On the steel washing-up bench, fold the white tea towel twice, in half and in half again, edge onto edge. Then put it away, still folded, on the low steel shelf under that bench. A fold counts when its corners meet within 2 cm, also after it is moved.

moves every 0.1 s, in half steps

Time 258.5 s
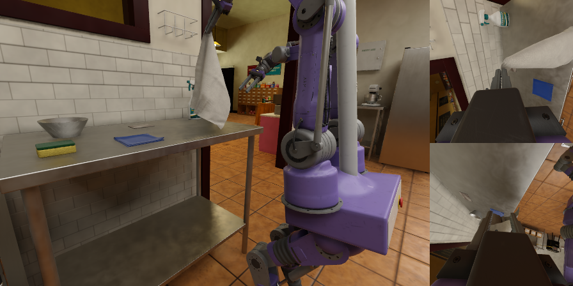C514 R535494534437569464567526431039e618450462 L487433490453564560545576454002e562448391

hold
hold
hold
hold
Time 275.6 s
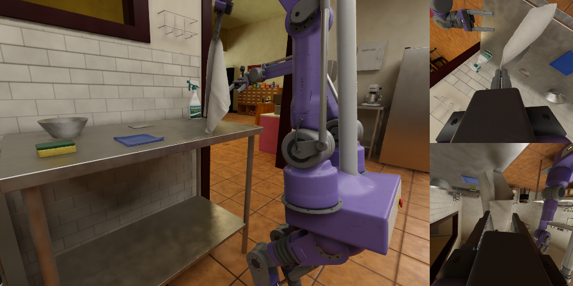C514 R519496521458531415590500456050e602461488 L496441487479580556468549419002e558449397

R503506495 L498508496478508531500
R505506493 L501506496478510531500
R505504493 L501504496479510530500
R503502495 L498502496482510526500
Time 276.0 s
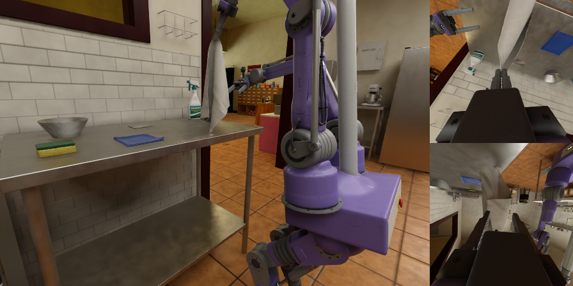C514 R520497519458531415590501456050e602460487 L496442486464581546453527416002e558449395

R502502497 L498502496484510523500
R502502497 L499502497488508514500
R501502498 L501500498494504505500
L500500500
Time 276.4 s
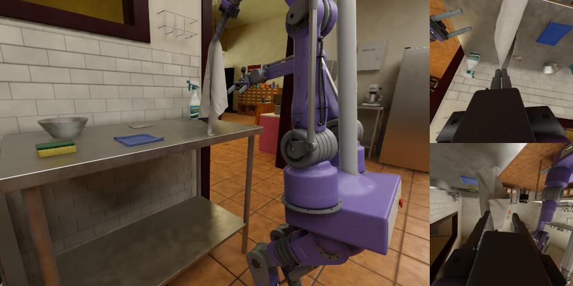C514 R520498519458531415590501456050e603460486 L496442486459581542447516417002e558449394

hold
hold
hold
hold
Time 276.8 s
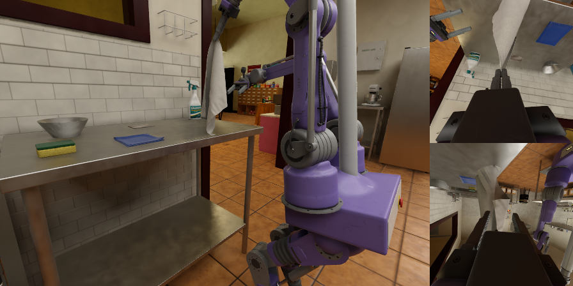C514 R520498519458531415590500456050e603460486 L496442486459581542447516417002e558449395

hold
L502500501
hold
hold
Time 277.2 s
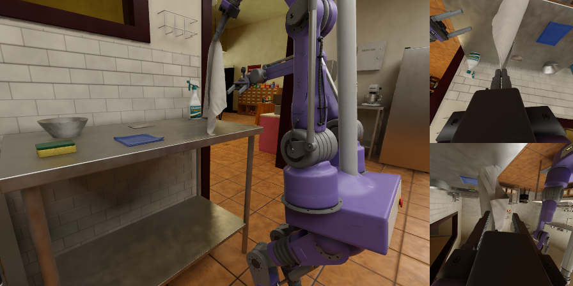C514 R520498519458531415590500456050e603460486 L496442486459581542447517417002e558449395

hold
hold
hold
hold
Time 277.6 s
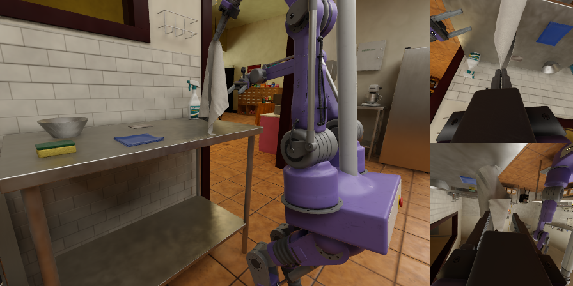C514 R520498519458531415590500456050e603460486 L496442486459581542447517417002e558449395

hold
hold
hold
hold
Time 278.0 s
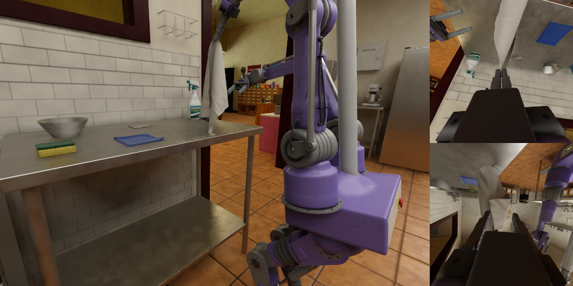C514 R520498519458531415590500456050e603460486 L496442486459581542447517417002e558449395

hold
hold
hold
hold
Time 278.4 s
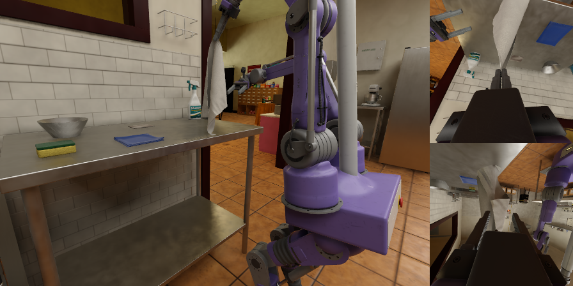C514 R520498519458531415590500456050e603460486 L496442486459581542447517417002e558449395

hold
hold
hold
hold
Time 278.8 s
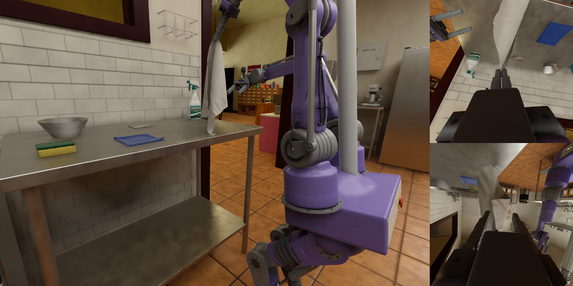C514 R520498519458531415590500456050e603460486 L496442486459581542447517417002e558449395

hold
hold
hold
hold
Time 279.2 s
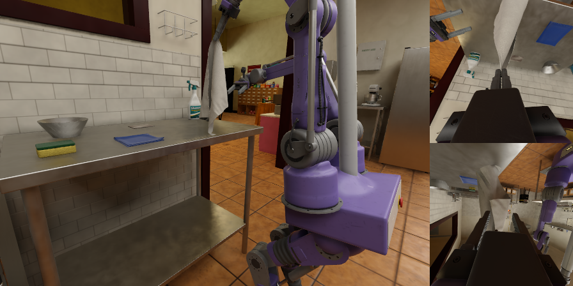C514 R520498519458531415590500456050e603460486 L496442486459581542447517417002e558449395

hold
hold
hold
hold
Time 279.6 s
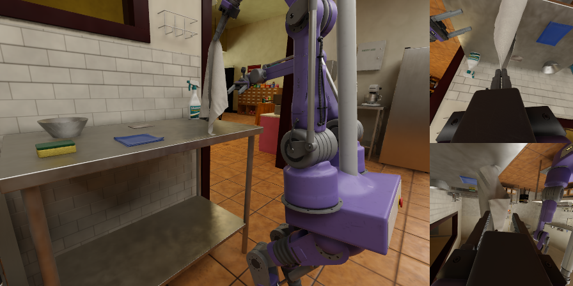C514 R520498519458531415590500456050e603460486 L496442486459581542447517417002e558449395

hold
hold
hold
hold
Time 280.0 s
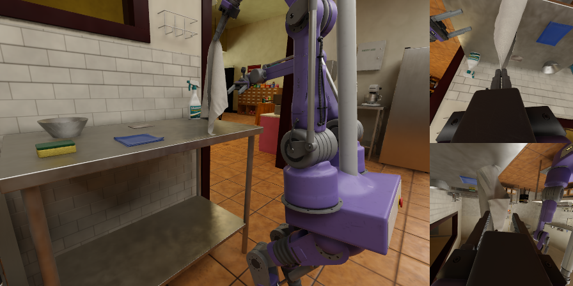C514 R520498519458531415590500456050e603460486 L496442486459581542447517417002e558449395

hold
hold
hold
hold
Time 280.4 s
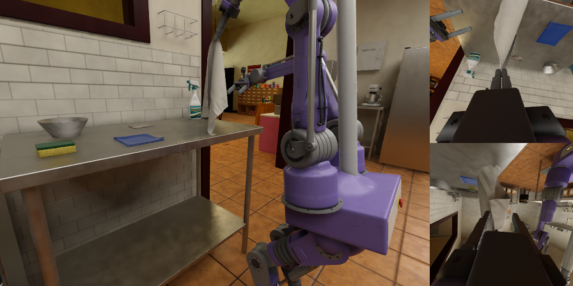C514 R520498519458531415590500456050e603460486 L496442486459581542447517417002e558449395

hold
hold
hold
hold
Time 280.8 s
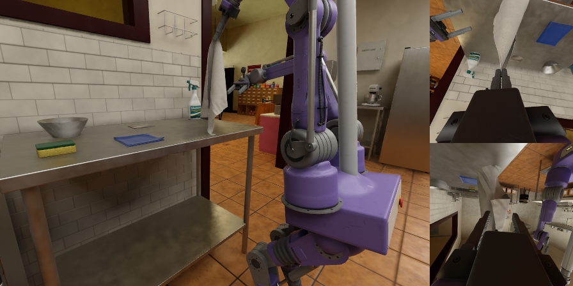C514 R520498519458531415590500456050e603460486 L496442486459581542447517417002e558449395

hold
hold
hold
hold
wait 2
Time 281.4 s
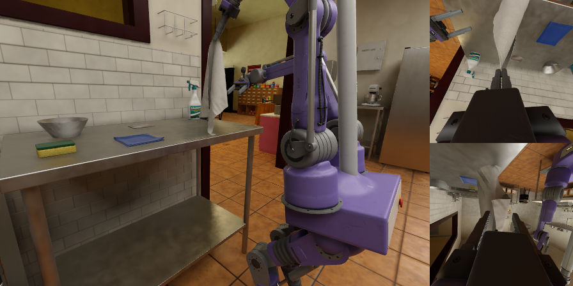C514 R520498519458531415590500456050e603460486 L496442486459581542447517417002e558449395

R494504491500498500500 L500500500494512508500
R488508482501494498497 L500500500488524514500
R485510480501494498500 L500500500485526514500
R484510481501494498500 L499500502486526513500
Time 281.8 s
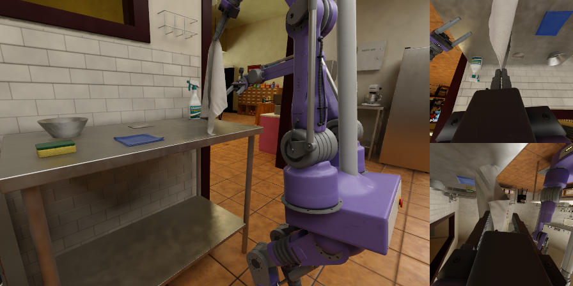C514 R518499516461532414591500459050e602460486 L496442486459581542436506424002e558449394

R484510481503494499500 L500500500488528514500
R484508481503496499500 L500500500488526514500
R485506483503496499500 L501500498486524513500
R487506486501498498496 L500500500489520509500
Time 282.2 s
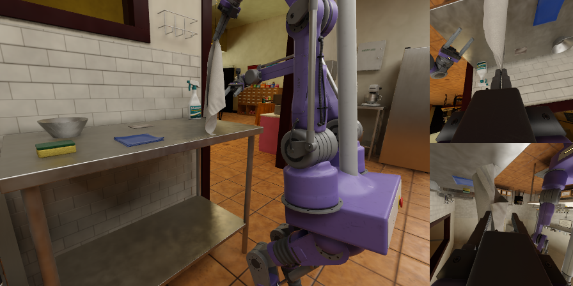C514 R514501511465534413593500463046e600461486 L496442486459581542421491440002e558449394

R493504493500498500500 L499500502494512505500
R496502495 L500500500498506503500
hold
hold
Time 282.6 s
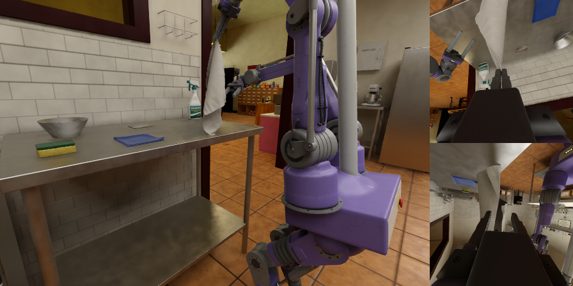C514 R513501511466534412593500463046e599461486 L496442486459581542419488443002e558449394

hold
hold
hold
hold
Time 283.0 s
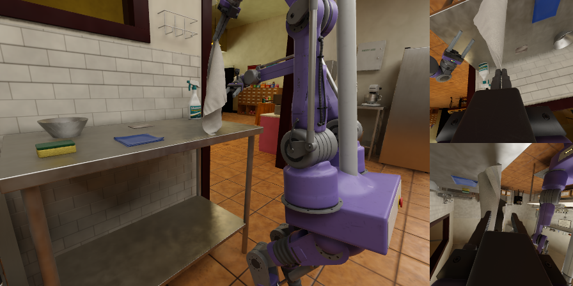C514 R513501511466534412593500463046e599461486 L496442486459581542419488443002e558449394

hold
hold
hold
hold
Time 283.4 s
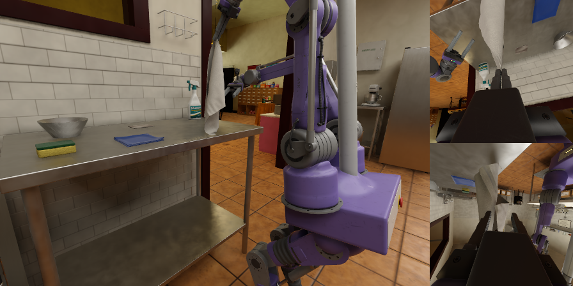C514 R513501511466534412593500463046e599461486 L496442486459581542419488443002e558449394

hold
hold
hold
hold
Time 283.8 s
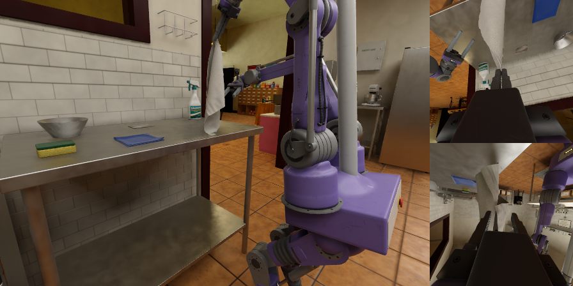C514 R513501511466534412593500463046e599461486 L496442486459581542419488443002e558449394

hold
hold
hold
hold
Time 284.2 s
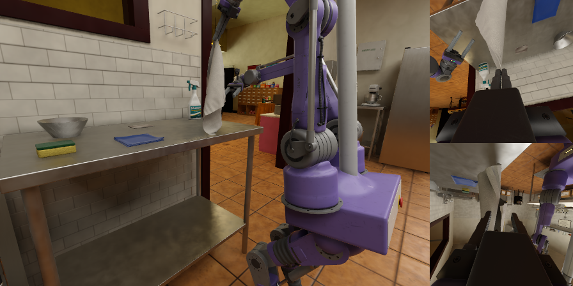C514 R513501511466534412593500463046e599461486 L496442486459581542419488443002e558449394

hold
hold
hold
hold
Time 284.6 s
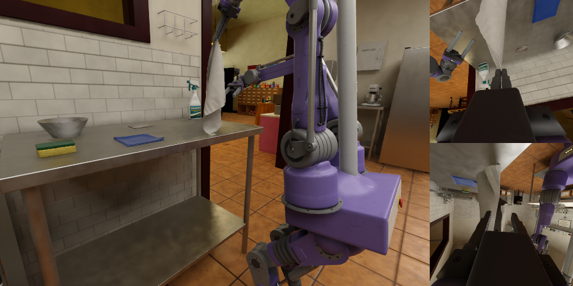C514 R513501511466534412593500463046e599461486 L496442486459581542419488443002e558449394

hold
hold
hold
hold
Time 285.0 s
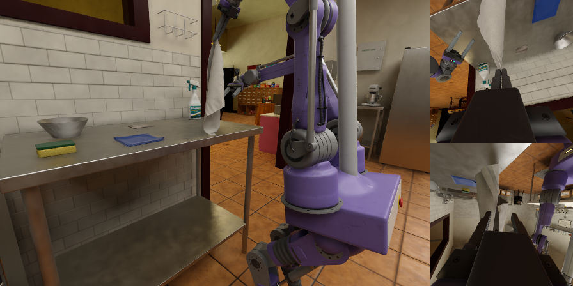C514 R513501511466534412593500463046e599461486 L496442486459581542419488443002e558449394

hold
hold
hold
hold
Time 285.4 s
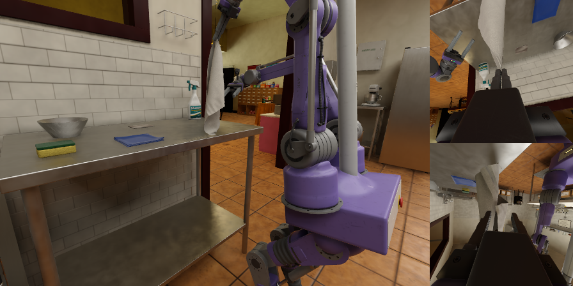C514 R513501511466534412593500463046e599461486 L496442486459581542419488443002e558449394

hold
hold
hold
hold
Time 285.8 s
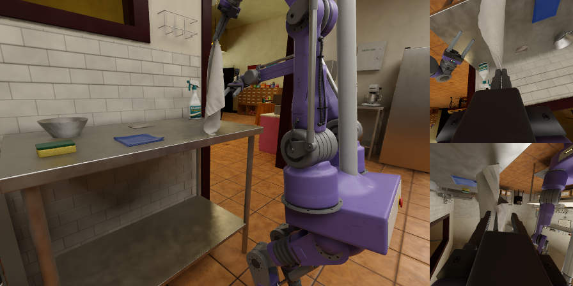C514 R513501511466534412593500463046e599461486 L496442486459581542419488443002e558449394

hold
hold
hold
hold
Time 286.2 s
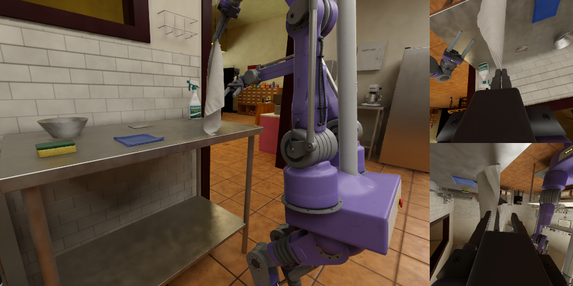C514 R513501511466534412593500463046e599461486 L496442486459581542419488443002e558449394

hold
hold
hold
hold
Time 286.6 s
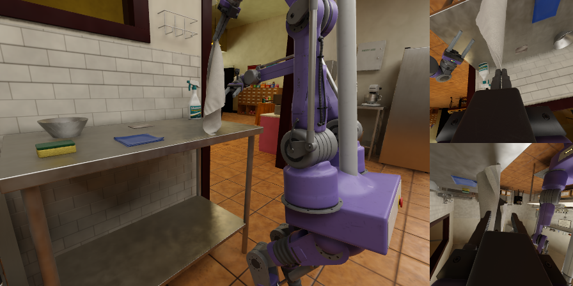C514 R513501511466534412593500463046e599461486 L496442486459581542419488443002e558449394

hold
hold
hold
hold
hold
